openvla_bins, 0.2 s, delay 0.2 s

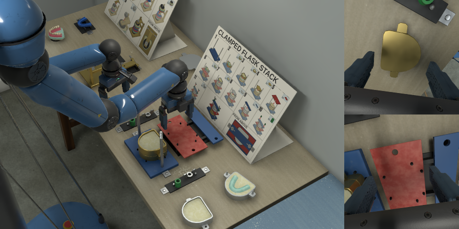R 16 17 1784, 1 70 71, 85 -38 36, 94. L -209 -62 1878, 1 70 71, -69 52 -51, 94. Base. Camera 2174, -1 -70 -71

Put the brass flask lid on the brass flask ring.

128 135 135 128 128 128 255 128 135 135 128 128 128 255 128 128 128
